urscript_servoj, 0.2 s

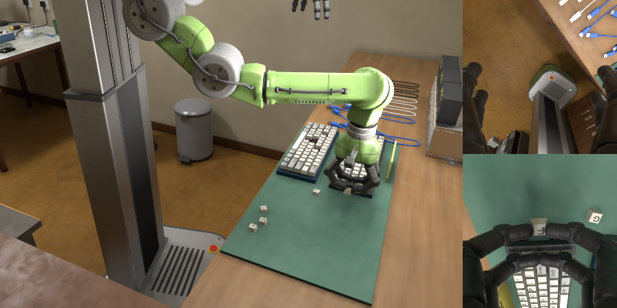R joints -1 15 22 57 147 112 -20, 564 -173 845, 2 6 -100, -96 27 0, 10, tips 18 -13 130, 18 13 131, -18 5 130, -18 -7 130. L joints 39 -5 93 30 106 163 -168, 424 476 1116, 0 0 -100, 56 -83 0, 126, tips 18 74 147, 18 -74 147, -18 -74 147, -18 74 147. Torso joints 807. Base. Camera 429 -938 1378, -17 84 -52, 98 20 0
servoj([-0.0194, 0.2539, 0.3784, 0.9907, 2.5621, 1.9562, -0.3425]) # right
rq_move(235) # right
set_thumb([0.018, -0.013, 0.130]) # right
set_index([0.018, 0.013, 0.131]) # right
set_middle([-0.018, 0.005, 0.130]) # right
set_ring([-0.018, -0.007, 0.130]) # right
servoj([0.6834, -0.0951, 1.6306, 0.5272, 1.8558, 2.8528, -2.9408]) # left
rq_move(0) # left
set_thumb([0.018, 0.074, 0.147]) # left
set_index([0.018, -0.074, 0.147]) # left
set_middle([-0.018, -0.074, 0.147]) # left
set_ring([-0.018, 0.074, 0.147]) # left
set_torso([0.807])
set_base([0.000, 0.000, 0.0000])

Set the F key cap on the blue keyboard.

servoj([-0.0794, 0.2274, 0.3870, 1.0376, 2.5475, 1.9871, -0.1313]) # right
rq_move(255) # right
set_thumb([0.018, -0.010, 0.129]) # right
set_index([0.018, 0.008, 0.128]) # right
set_middle([-0.018, 0.002, 0.128]) # right
set_ring([-0.018, -0.004, 0.128]) # right
